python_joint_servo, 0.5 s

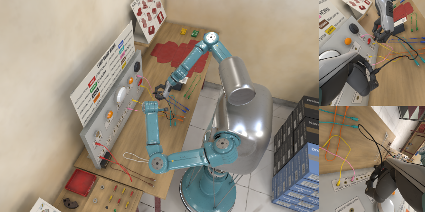R joints 115 51 -122 122 52 -28 -49, 520 -140 246, 90 6 -43, -29 81 -50, 2, tips 18 34 107, 19 55 110, 7 46 62. L joints 70 24 -58 102 61 -78 15, 499 27 237, 0 0 -100, -63 77 0, 0, tips 18 -36 105, 20 -56 107, 7 -45 63. Torso joints 354. Base. Camera 169 803 1329, 20 -61 -77, -95 -32 0
right.servo_j([2.004, 0.885, -2.125, 2.136, 0.914, -0.494, -0.856])
right.gripper.move(0.002)
right.move_thumb(0.018, 0.034, 0.107)
right.move_index(0.019, 0.055, 0.110)
right.move_middle(0.007, 0.046, 0.062)
left.servo_j([1.223, 0.427, -1.004, 1.775, 1.058, -1.367, 0.256])
left.gripper.move(0.000)
left.move_thumb(0.018, -0.036, 0.105)
left.move_index(0.020, -0.056, 0.107)
left.move_middle(0.007, -0.045, 0.063)
torso.move(0.354)
base.move(0.000, 0.000, 0.000)

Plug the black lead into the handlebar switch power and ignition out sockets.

right.servo_j([2.005, 0.886, -2.127, 2.136, 0.915, -0.492, -0.858])
right.gripper.move(0.000)
right.move_thumb(0.019, 0.049, 0.099)
right.move_index(0.022, 0.038, 0.099)
left.servo_j([1.224, 0.425, -1.005, 1.774, 1.057, -1.368, 0.257])
left.gripper.move(0.001)
left.move_thumb(0.020, -0.049, 0.098)
left.move_index(0.021, -0.043, 0.098)
base.move(-0.011, 0.148, 0.000)
